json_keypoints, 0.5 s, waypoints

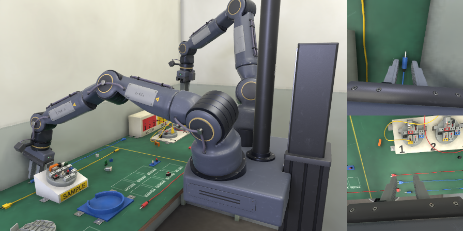R 424 -361 252, 9 0 -100, 0 -100 0, 34. L 726 280 18, 24 14 -96, 97 1 24, 26. Base. Camera -183 847 483, 47 -85 -24, -88 -48 -1
{"right": {"points": [413.6, -361.3, 371.3, 423.8, -334.1, 251.8, 423.9, -387.9, 251.6]}, "left": {"points": [697.1, 263.3, 133.7, 748.1, 279.9, 23.9, 703.3, 279.6, 12.8]}, "base": [0.0, 0.0, 0.000]}

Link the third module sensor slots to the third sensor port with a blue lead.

{"right": {"points": [413.9, -360.9, 371.3, 424.0, -333.9, 251.7, 424.2, -387.6, 251.7]}, "left": {"points": [696.6, 262.8, 130.5, 734.9, 279.4, 17.6, 715.4, 279.2, 12.7]}, "base": [0.0, 0.1, 0.000]}
